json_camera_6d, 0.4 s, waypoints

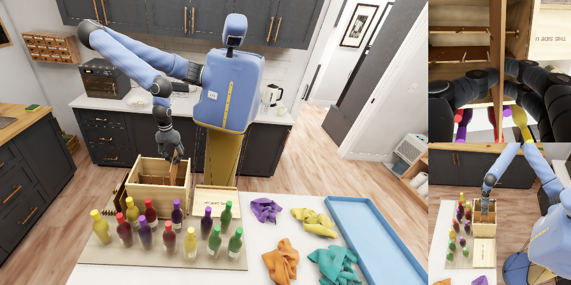R -203 84 965, 6 81 58, 100 -2 -7, 0, tips 0 -12 176, 15 9 177, -15 11 177. Base. Camera 1016, 9 -80 -59
{"arm": {"position": [-0.203, 0.084, 0.965], "rotation": [0.049, -0.583, 0.811, 0.997, -0.019, -0.074], "gripper": 0.000, "thumb": [0.000, -0.012, 0.176], "index": [0.015, 0.009, 0.177], "middle": [-0.015, 0.011, 0.177]}, "base": [0.000, 0.000, 0.000]}

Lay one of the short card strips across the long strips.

{"arm": {"position": [-0.214, 0.183, 1.038], "rotation": [0.055, -0.574, 0.817, 0.997, -0.005, -0.071], "gripper": 0.000, "thumb": [0.000, 0.001, 0.170], "index": [0.015, 0.003, 0.175], "middle": [-0.015, 0.004, 0.174]}, "base": [0.000, 0.000, 0.000]}
